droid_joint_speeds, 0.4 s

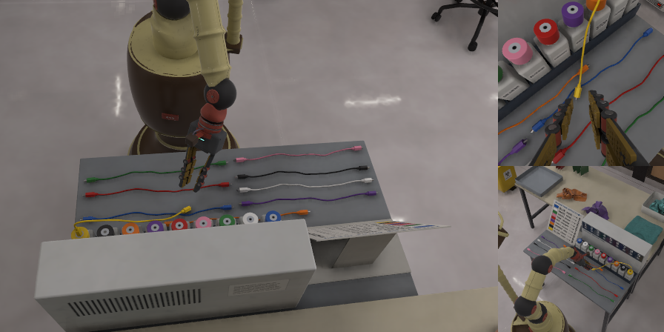R joints -26 -10 61 87 -46 31 -91, 569 149 820, 43 -20 -88, -42 -91 1, 27. Torso joints 89. Base. Camera 1243 292 1904, -57 1 -82, -10 99 8

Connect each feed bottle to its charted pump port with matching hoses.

[-0.01, 0.07, 0.04, -0.06, -0.07, -0.04, 0.08, 0.79, 0.000, 0.000, 0.000, 0.000]
